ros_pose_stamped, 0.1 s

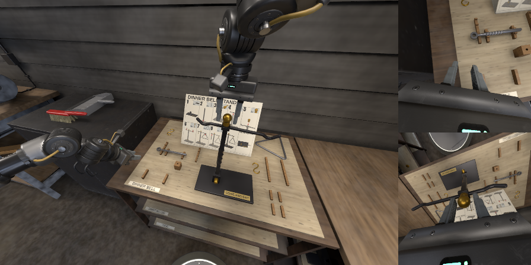R 465 -85 1164, 0 0 -100, 33 94 0, 39. L 554 315 879, 55 -25 -80, -55 -83 -12, 32. Base. Head 0 41. Camera 134 0 1395, 75 0 -66, 0 -100 0
right_pose: {position: {x: 0.4651, y: -0.0847, z: 1.1645}, orientation: {x: -0.166, y: -0.986, z: -0.002, w: 0.002}}
right_gripper: {position: 0.0389}
left_pose: {position: {x: 0.5537, y: 0.3147, z: 0.8788}, orientation: {x: 0.902, y: -0.292, z: 0.317, w: 0.036}}
left_gripper: {position: 0.0317}
base: {forward: 0.0000, left: 0.0000, turn_left: 0.000}
head: {pan: -0.001, tilt: 0.719}

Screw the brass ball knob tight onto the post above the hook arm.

right_pose: {position: {x: 0.4651, y: -0.0852, z: 1.1644}, orientation: {x: -0.194, y: -0.981, z: -0.002, w: 0.002}}
left_pose: {position: {x: 0.5537, y: 0.3145, z: 0.8788}, orientation: {x: 0.902, y: -0.292, z: 0.317, w: 0.036}}
base: {forward: 0.0000, left: 0.0000, turn_left: -0.001}
